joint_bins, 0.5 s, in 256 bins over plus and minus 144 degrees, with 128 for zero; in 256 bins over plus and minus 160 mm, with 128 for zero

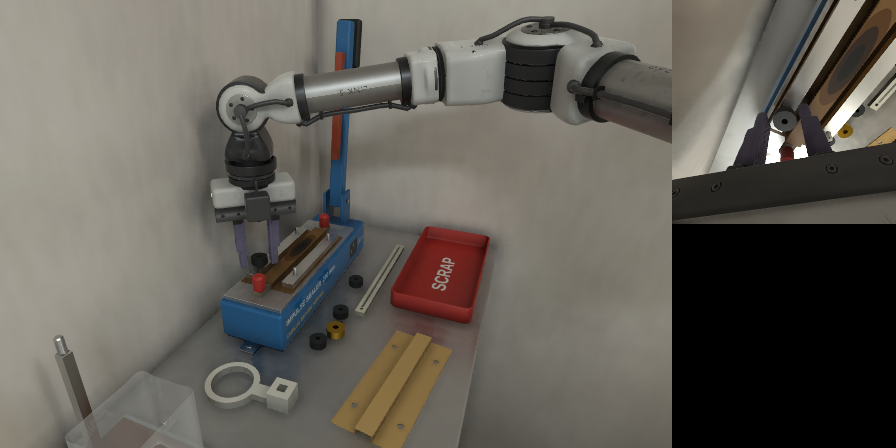R joints 32 98 -100 79 -81 81 73, 838 75 98, 0 0 -100, -46 -89 0, 34. Torso joints 688. Base. Camera 345 405 428, 64 -64 -43, -71 -71 0

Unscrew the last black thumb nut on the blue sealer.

127 130 125 128 130 126 176 78 128 128 128 128
